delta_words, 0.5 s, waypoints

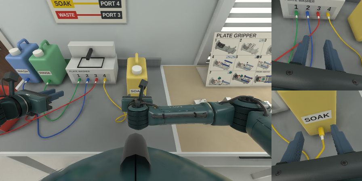R 3 455 371, -2 58 82, 100 2 1, 52. L -310 388 337, 25 52 81, 96 -2 -28, 29. Base. Head 0 48. Camera 581, 0 74 67, 100 0 0

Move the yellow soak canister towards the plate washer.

R left 1 up 120 away 9 tipaway 0 L right 0 B500500500
